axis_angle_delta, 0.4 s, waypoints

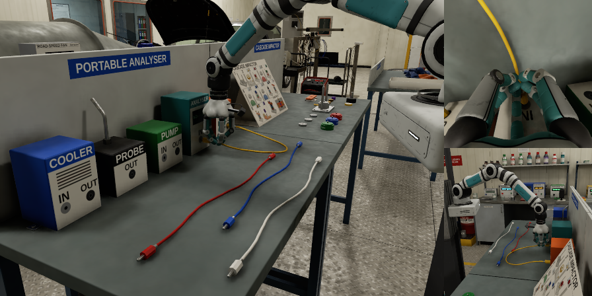R 611 -376 50, 2 -1 -100, 99 11 2, 8, tips 0 -11 145, 14 -4 146, 7 11 145, -9 7 144, -3 -1 140. Base. Camera 404 775 419, 16 -93 -32, -99 -17 0

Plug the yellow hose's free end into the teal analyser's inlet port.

position: 0.4 -0.1 0.1; rotation: -0.49 -0.87 0.02 0.2; gripper: 1.8; thumb: 0.0 2.5 -1.8; index: -3.4 1.1 -2.8; middle: -1.8 -2.8 -2.6; ring: 2.2 -2.4 -2.6; little: 2.1 0.8 -1.8
base: 0.0 0.0 0.0
